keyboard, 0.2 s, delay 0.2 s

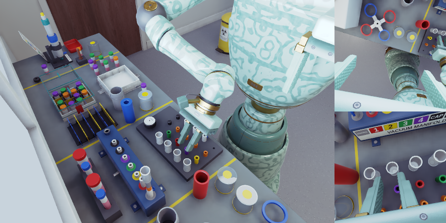R 30 567 401, -43 84 -34, -62 1 79, 25. L 223 247 237, 0 100 0, -64 0 77, 110. Base. Camera 657, -3 73 69, 100 4 0

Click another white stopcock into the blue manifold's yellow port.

R> d25 f10 w24
